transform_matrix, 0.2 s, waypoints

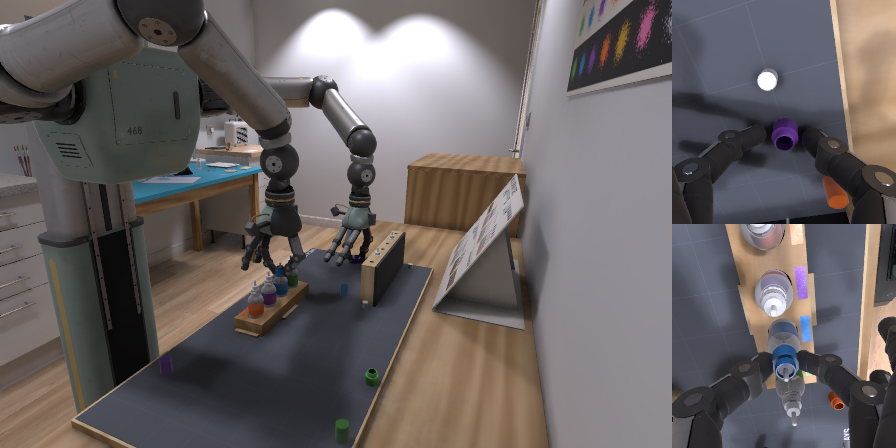R 418 29 103, -3 2 -100, -100 7 3, 13, tips 0 -15 144, 23 78 145, 0 15 146, -23 78 145. L 489 330 36, 0 -4 -100, 34 94 -4, 28, tips 0 24 145, 23 -101 131, 0 -22 147, -23 -102 129. Base. Camera 815 -634 440, -36 89 -29, 92 38 2
right matrix: -0.074 -0.997 -0.033 0.418 -0.997 0.073 0.025 0.029 -0.022 0.035 -0.999 0.103; gripper: 0.013; thumb: 0.000 -0.015 0.144; index: 0.023 0.078 0.145; middle: 0.000 0.015 0.146; ring: -0.023 0.078 0.145
left matrix: -0.941 0.339 -0.004 0.489 0.339 0.940 -0.041 0.330 -0.010 -0.040 -0.999 0.036; gripper: 0.028; thumb: 0.000 0.024 0.145; index: 0.023 -0.101 0.131; middle: 0.000 -0.022 0.147; ring: -0.023 -0.102 0.129
base: 0.000 0.000 0.000

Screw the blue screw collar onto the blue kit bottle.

right matrix: -0.107 -0.994 -0.033 0.418 -0.994 0.106 0.023 0.028 -0.019 0.035 -0.999 0.100; gripper: 0.000; thumb: 0.000 0.013 0.129; middle: 0.000 -0.028 0.116
left matrix: -0.941 0.339 -0.005 0.489 0.339 0.940 -0.041 0.330 -0.009 -0.040 -0.999 0.036; index: 0.023 -0.104 0.128
